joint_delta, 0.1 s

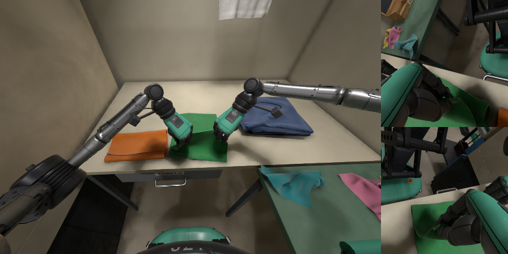R joints 100 50 -109 93 127 -71 -100, 444 -163 928, 13 2 -99, -63 77 -7, 0, tips 12 41 125, 21 51 126, 4 52 126, -13 47 121, -26 49 109. L joints 53 23 -48 93 82 -97 -76, 430 20 927, 13 -2 -99, 63 77 7, 0, tips 13 -40 124, 21 -50 125, 2 -49 126, -13 -48 122, -27 -50 109. Torso joints 287. Base. Head -3 41. Camera 119 -4 1343, 69 -4 -72, -5 -100 0

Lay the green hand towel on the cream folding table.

R473441491402522486454501t507534483i498479491m500490495r501496498l499499500 L518469487401494504442501t506469484i498518491m503511494r500501499l501502500 T503 B500500500 E500500
